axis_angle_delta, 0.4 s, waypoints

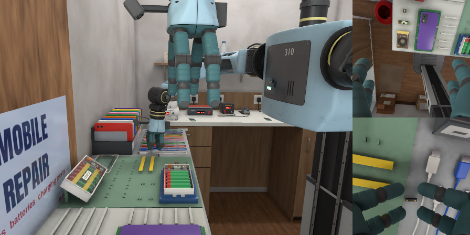R 437 -344 20, 10 1 -99, 10 -99 0, 15, tips 19 -16 109, 19 15 109, -19 15 109, -19 -15 109. L 402 250 315, 0 0 -100, 0 -100 0, 112, tips 19 66 131, 19 -66 131, -19 -66 131, -19 66 131. Base. Camera 467 617 351, -12 -97 -20, -99 12 1

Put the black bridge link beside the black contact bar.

right position: 0.1 0.0 -0.9; rotation: 0.02 0.07 -1.00 1.2; gripper: 1.3; thumb: 0.0 0.1 0.0; index: 0.0 -0.1 -0.1; middle: 0.0 0.1 0.0; ring: 0.0 -0.1 0.0
left position: 0.0 0.0 0.0; rotation: -0.57 -0.82 -0.05 0.1
base: 0.0 0.0 0.0
